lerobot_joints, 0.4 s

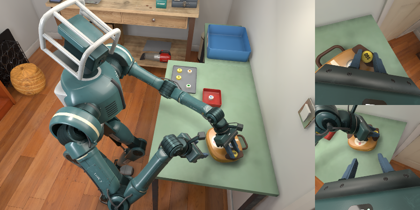R joints 43 27 -25 114 -128 90 5, 525 -114 993, 53 47 -70, 66 -75 -1, 60. L joints 62 -1 -46 54 -144 59 6, 694 -39 892, 58 -38 -72, -54 -84 1, 33. Torso joints 351. Base. Camera 444 -597 1780, -14 65 -75, 98 21 0
{"right_j1.pos": 43.2, "right_j2.pos": 27.4, "right_j3.pos": -24.5, "right_j4.pos": 114.3, "right_j5.pos": -128.2, "right_j6.pos": 89.7, "right_j7.pos": 5.0, "right_grip.pos": 54, "left_j1.pos": 61.6, "left_j2.pos": -1.1, "left_j3.pos": -45.9, "left_j4.pos": 53.7, "left_j5.pos": -143.8, "left_j6.pos": 58.8, "left_j7.pos": 5.6, "left_grip.pos": 30, "t1.pos": 350.9, "forward.pos": 0.0, "left.pos": 0.0, "turn_left.pos": 0.0}

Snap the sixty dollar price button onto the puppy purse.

{"right_j1.pos": 43.2, "right_j2.pos": 27.4, "right_j3.pos": -24.5, "right_j4.pos": 114.3, "right_j5.pos": -128.2, "right_j6.pos": 89.6, "right_j7.pos": 5.0, "right_grip.pos": 54, "left_j1.pos": 61.8, "left_j2.pos": -1.1, "left_j3.pos": -45.9, "left_j4.pos": 54.0, "left_j5.pos": -143.7, "left_j6.pos": 59.1, "left_j7.pos": 5.7, "left_grip.pos": 43, "t1.pos": 351.0, "forward.pos": -0.2, "left.pos": 0.1, "turn_left.pos": 0.0}
